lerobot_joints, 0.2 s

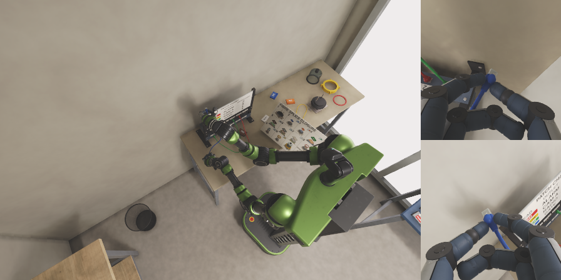R joints -38 61 84 -34 -69 150, 749 83 1408, 73 -42 -54, -66 -64 -39, 0, tips 0 -11 146, 12 12 147, -12 -22 98. L joints -8 13 95 -29 -67 -78, 700 154 936, 63 -33 -70, 29 94 -17, 0, tips 0 7 144, 12 -15 146, -12 22 97. Torso joints 648. Base. Camera 141 541 2552, 36 -27 -89, -68 -73 -5
{"right_j1.pos": -37.7, "right_j2.pos": 61.2, "right_j3.pos": 83.8, "right_j4.pos": -34.4, "right_j5.pos": -69.5, "right_j6.pos": 149.9, "right_grip.pos": 0, "right_thumb_x.pos": 0.0, "right_thumb_y.pos": -11.2, "right_thumb_z.pos": 146.2, "right_index_x.pos": 11.5, "right_index_y.pos": 11.6, "right_index_z.pos": 147.3, "right_middle_x.pos": -11.5, "right_middle_y.pos": -21.7, "right_middle_z.pos": 97.6, "left_j1.pos": -7.8, "left_j2.pos": 13.1, "left_j3.pos": 95.5, "left_j4.pos": -28.7, "left_j5.pos": -67.5, "left_j6.pos": -77.9, "left_grip.pos": 0, "left_thumb_x.pos": 0.0, "left_thumb_y.pos": 7.1, "left_thumb_z.pos": 144.0, "left_index_x.pos": 11.5, "left_index_y.pos": -15.1, "left_index_z.pos": 145.5, "left_middle_x.pos": -11.5, "left_middle_y.pos": 21.6, "left_middle_z.pos": 97.2, "t1.pos": 648.1, "forward.pos": 0.0, "left.pos": 0.0, "turn_left.pos": 0.0}

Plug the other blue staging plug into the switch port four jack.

{"right_j1.pos": -37.7, "right_j2.pos": 61.2, "right_j3.pos": 83.8, "right_j4.pos": -34.4, "right_j5.pos": -69.5, "right_j6.pos": 149.9, "right_grip.pos": 0, "right_thumb_x.pos": 0.0, "right_thumb_y.pos": -0.8, "right_thumb_z.pos": 141.9, "right_index_x.pos": 11.5, "right_index_y.pos": -4.7, "right_index_z.pos": 140.2, "right_middle_x.pos": -11.5, "right_middle_y.pos": -22.0, "right_middle_z.pos": 96.8, "left_j1.pos": -7.8, "left_j2.pos": 13.1, "left_j3.pos": 95.5, "left_j4.pos": -28.7, "left_j5.pos": -67.5, "left_j6.pos": -77.9, "left_grip.pos": 0, "left_thumb_x.pos": 0.0, "left_thumb_y.pos": -8.5, "left_thumb_z.pos": 136.3, "left_index_x.pos": 11.5, "left_index_y.pos": 5.6, "left_index_z.pos": 136.8, "left_middle_x.pos": -11.5, "left_middle_y.pos": 21.6, "left_middle_z.pos": 97.0, "t1.pos": 648.1, "forward.pos": 0.0, "left.pos": 0.0, "turn_left.pos": 0.0}
